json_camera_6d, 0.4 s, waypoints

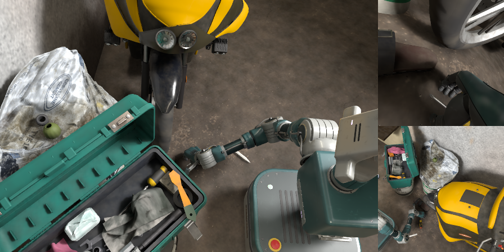R 11 190 1443, 4 54 84, -62 -65 44, 50, tips 15 15 124, 21 79 125, 4 79 125, -12 79 122, -28 81 110. Camera 1361, 0 -50 -86
{"arm": {"position": [0.011, 0.190, 1.443], "rotation": [-0.785, 0.538, -0.308, -0.618, -0.648, 0.444], "gripper": 0.050, "thumb": [0.015, 0.015, 0.124], "index": [0.021, 0.079, 0.125], "middle": [0.004, 0.079, 0.125], "ring": [-0.012, 0.079, 0.122], "little": [-0.028, 0.081, 0.110]}}

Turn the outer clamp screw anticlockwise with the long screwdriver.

{"arm": {"position": [0.014, 0.168, 1.413], "rotation": [-0.713, 0.600, -0.362, -0.701, -0.605, 0.378], "gripper": 0.050, "thumb": [0.015, 0.014, 0.124], "index": [0.021, 0.079, 0.125], "middle": [0.004, 0.079, 0.125], "ring": [-0.012, 0.079, 0.122], "little": [-0.028, 0.081, 0.110]}}
